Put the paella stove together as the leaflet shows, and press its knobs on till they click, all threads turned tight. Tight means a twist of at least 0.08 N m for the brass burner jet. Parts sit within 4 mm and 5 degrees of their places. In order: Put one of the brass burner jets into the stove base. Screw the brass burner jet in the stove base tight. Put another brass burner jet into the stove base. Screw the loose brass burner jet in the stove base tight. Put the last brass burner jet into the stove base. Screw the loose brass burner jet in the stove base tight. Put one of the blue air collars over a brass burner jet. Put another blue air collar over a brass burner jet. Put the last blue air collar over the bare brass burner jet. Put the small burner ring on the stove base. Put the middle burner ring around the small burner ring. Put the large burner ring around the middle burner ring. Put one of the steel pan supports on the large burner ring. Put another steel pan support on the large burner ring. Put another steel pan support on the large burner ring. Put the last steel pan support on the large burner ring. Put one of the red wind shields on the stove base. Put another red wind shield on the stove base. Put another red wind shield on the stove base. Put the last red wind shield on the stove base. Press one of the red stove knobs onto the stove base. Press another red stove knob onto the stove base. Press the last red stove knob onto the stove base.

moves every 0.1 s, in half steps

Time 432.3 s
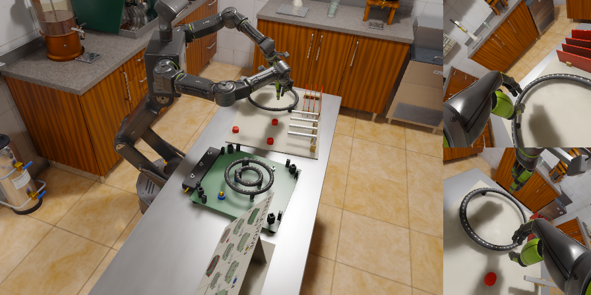C541 R581729618502600498534501594024t515527625i524566625m506566626r490540566l479539560e509691559 L582731678501600499452500412023t515472624i524434626m507434625r490460566l478461559e517667711

R483542512501442501500 L520536572501440501500
R489544506500462503500 L512542548501458501500
R493536504499482501500 L505538527500478500500
R496520502500492500500 L499522510
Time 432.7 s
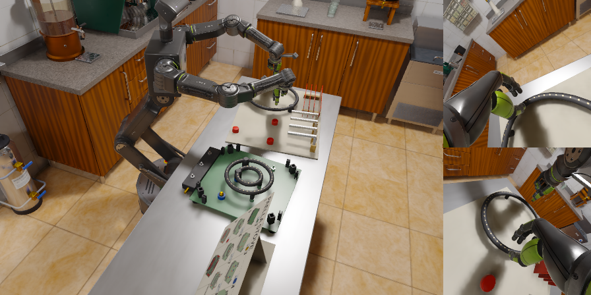C541 R579738620501600499505501600024t515527625i524566625m506566626r490540566l479539560e512697565 L586739689500600500483500402023t515472624i524434626m507434625r490460566l478461559e520676709

hold
hold
hold
hold
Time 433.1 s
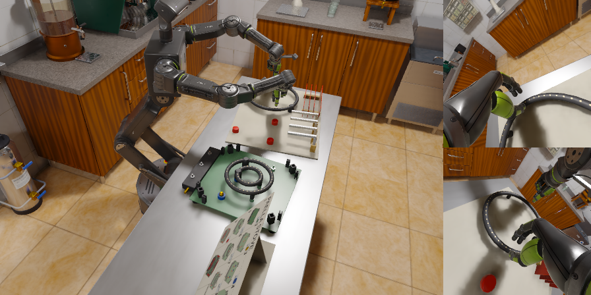C541 R579739620501600499504501600024t515527625i524566625m506566626r490540566l479539560e513698566 L586740689500600500483500401023t515472624i524434626m507434625r490460566l478461559e520676709

hold
hold
R496512502 L496514502
R497528503 L496528502501500501500
R499540501499502499500 L497540503
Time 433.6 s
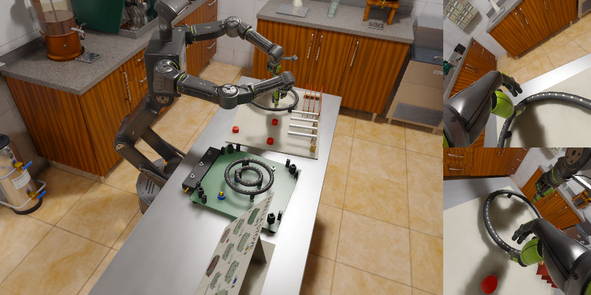C541 R579742620501600499504501600024t515527625i524566625m506566626r490540566l479539560e513700566 L585743689500600500483500401023t515472624i524434626m507434625r490460566l478461559e521678709

R499540501 L499542501
R497536500 L497536503
R496524502e502508504 L496524502
R496510502 L496512502
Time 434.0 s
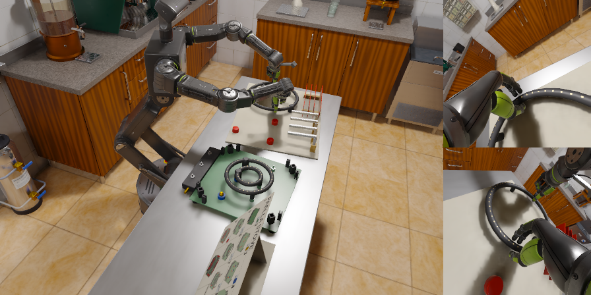C541 R579750620501600498505501600024t515527625i524566625m506566626r490540566l479539560e512703566 L586751689500600501483500401023t515472624i524434626m507434625r490460566l478461559e522683708

hold
hold
Rt500506500i499494500m501494500 Lt500496500i500506500m500505500
hold
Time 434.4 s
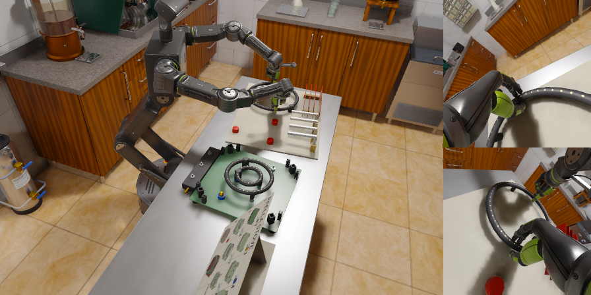C541 R579750620502600499505501600019t515530625i524564626m506564626r490540566l479539560e512703565 L585752689500600500483500401018t515470624i524437626m507437625r490460566l478461559e522683708

Rt500506500i500494500m500494500 Lt500496500i500506500m500505500
Ri500500499m500499499 Lt500501500i500506500m500505500
Rt501509497i499495498m499495497r500500499l500500499 Li500501500m500506500
R497500500t501517494i498491497m499491496r500500497l501500497 Lt500496499i499503499m499502499
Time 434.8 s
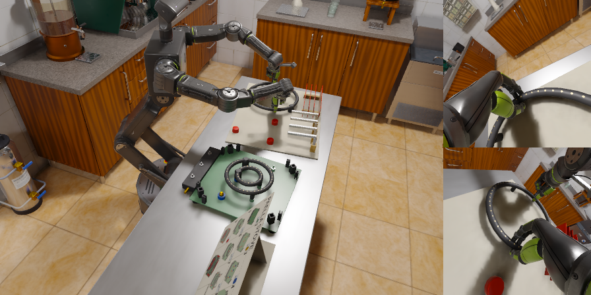C541 R579750620502600498505502600014t515533625i524562625m506562626r490540566l478539559e512703566 L586752689500600501483500401015t515471624i524441626m507441626r490460566l478461559e522683708

Rt502522491i498488496m499488495 Lt501486496i499506497m499504497r500500498l501500498
Rt502521492r500500497l501501497 Lt502478493i498510496m499507495r500500497
Rr500500497l501501497 Lt502478492i498511496m499509495l501500497
Rr500500497 Lt502479493r500500497
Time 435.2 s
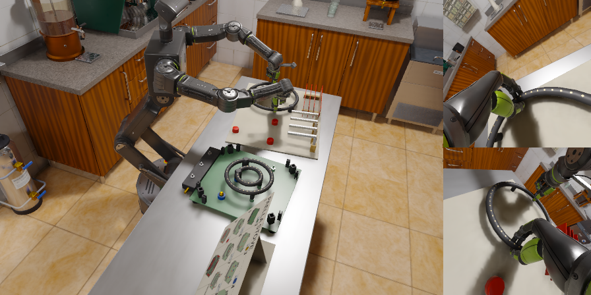C541 R579751620502600499505501600013t515534624i523561625m506561625r490540561l479540555e512703566 L585752689500600500483500401011t515468624i524442625m506441625r490460563l479460557e522683708

Rr500500497l500500498 Lt502480493r500500497l501500498
Lm500509496l500500498
Rr500501497l500500498 Lr500500497l500500498
R497494500 L496494502
R497484500 L497486503r500499497l500499498e498492493
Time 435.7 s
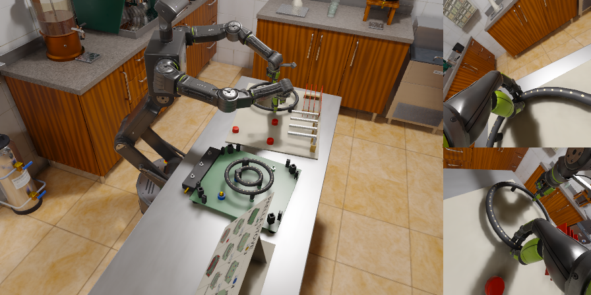C541 R579750620502600499505501600013t515533624i523561625m506561625r491541558l479540553e512703565 L585752689500600500483500401011t515468624i524442625m506441625r490460559l479460554e522683708

R497472500r499501499l500501499 L497472503
R496458502 L497458503
R496446502 L497446503r500499498l500499498
R496426502r500501499l500501499 L497428503
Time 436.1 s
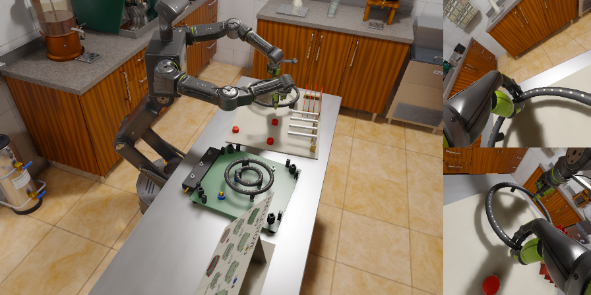C541 R579743620502600499505501600013t515534624i523561625m506561625r490541557l478541552e512700565 L586745689500600500483500401011t515468624i524442625m506441625r490459557l478459552e521678709

R497410503 L496412504
R497402509e507450518 L496404510r499498499e487456499
R493408521500502500500e508450521 L499406521500502500500e486458503
R477434553500516500500e502466507 L514434549500516500500e489472529
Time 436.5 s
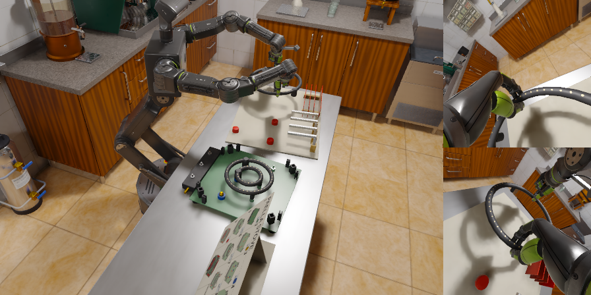C541 R579724622502600499505501600013t515533624i523561625m506561625r490542556l478541551e513690567 L586726691500600500482500402011t515468624i524442625m506441625r490457556l478459551e518669710

R461464584500530500500e497480494 L531466574500530500500e490486551
R453486599500538500500e496484493 L538488578500538500500e493496554
R450494601500540500500e499480501 L541494573499540499500e493502551
R450496599501542501500e502476513 L541496564499542499500
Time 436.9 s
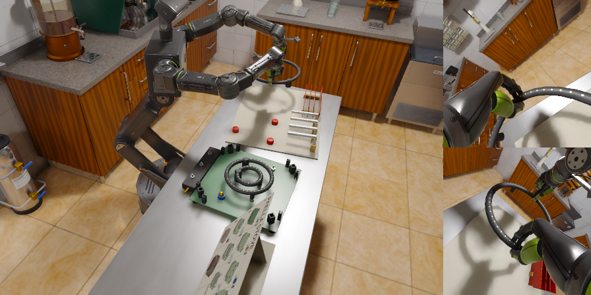C541 R570720641502600498530501595013t515533624i523561625m506561625r490542556l478541551e512686566 L594722706500600500458500409011t515468624i524442625m506441625r490457556l478459551e516667721

R450494599501542501500e505466527 L539494554501542499500
R453496601500542500500e509460545 L536494549501542499500
R454496606501542499500e513456565 L534496549500542497500
R458496610501540499500e513458582 L531496552500540497500
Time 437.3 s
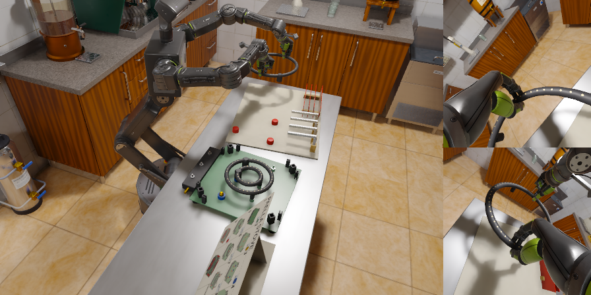C541 R561720663502600499558500581013t515533624i523561625m506561625r490542556l478541551e514677575 L603722718500600500432500427011t515468624i524442625m506441625r490457556l478459551e514668731

R464496607500536500500e512466592 L525496549499536499500
R473496585501526501500e509480580 L518496539500526500500
R483494556503518500500e503486558 L509496528501516499500
R491496524 L502496510
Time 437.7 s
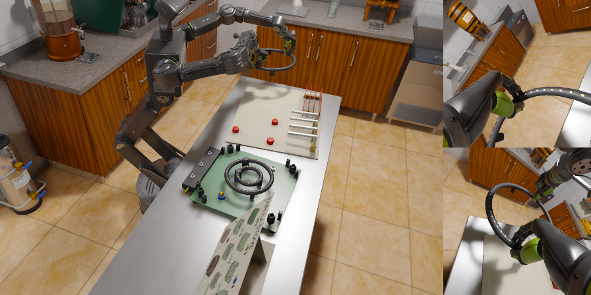C541 R556720683502600499573500568013t515534624i523561625m506561625r490542556l478541551e515671591 L607722727500600500419500442011t515468624i524442625m506441625r490457556l478459551e513671737

L497492500
hold
R498496496500500500500 L497494497
hold
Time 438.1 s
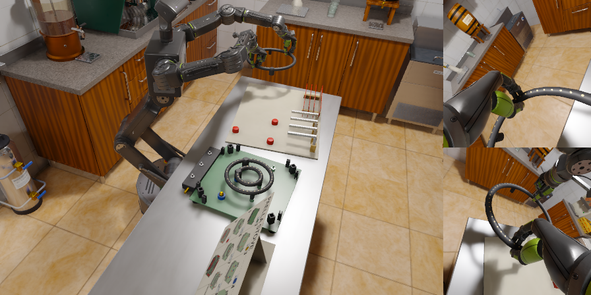C541 R556720683502600499574499567013t515534624i523561625m506561625r490542556l478541551e515671592 L607722727500600501418501442011t515468624i524442625m506441625r490457556l478459551e513671737

B500499499
B498494492
R496494496t501521493r500501499 B496484478
B492473461
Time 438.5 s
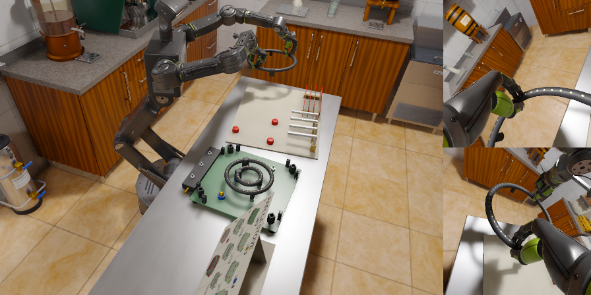C541 R556721679502600498576500565013t515534624i523561625m506561625r490542556l478542551e513671587 L609723721500600500417500444011t515468624i524442625m506441625r490457556l478459551e514671732

L494488483501502499500 B489463447
B486455437
B485451431
B484450430
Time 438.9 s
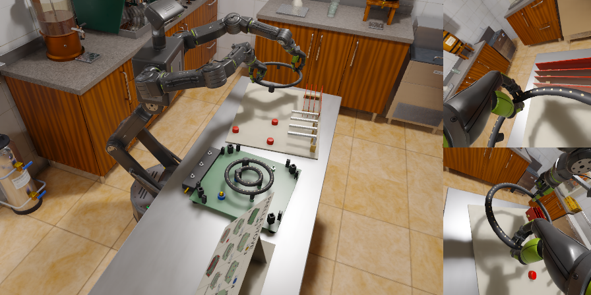C541 R551720636502600499586499550013t515533624i523561625m506561625r490543556l478542551e493670555 L611722668501600500408501461011t515468624i524442625m506441625r490457556l478459551e520671698

B485452432
B487457439
B489464448
B492473462
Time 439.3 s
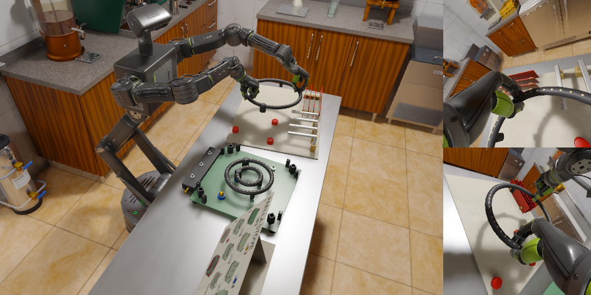C541 R539720596502600499594499534013t515534624i523561625m506561625r490543556l478542551e467671528 L603721617501600500402501478011t515468624i524442625m506441625r490457556l478459551e520671663

B495484477
B499493490
B504492488
B508483474
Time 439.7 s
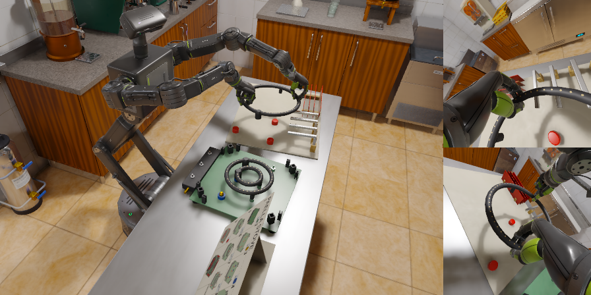C541 R535720586501600498596499529013t515534624i523561625m506561625r490543556l478542551e460671521 L601722604501600500401501484011t515468624i524442625m506441625r490457556l478459551e520671652

B512472458
B515462445
Lt501480493 B517454435
B517451431
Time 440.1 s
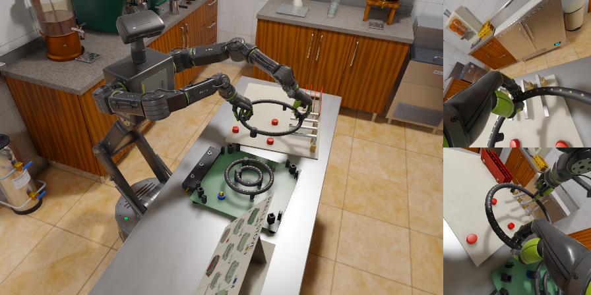C541 R528720549501600499599499513013t515534625i523561625m506561625r490543556l478542551e442671497 L595722556501600500400501499011t515468624i524442625m506441625r490457556l478459551e522671618

B517451429
B517454433
B515459441
B512467452
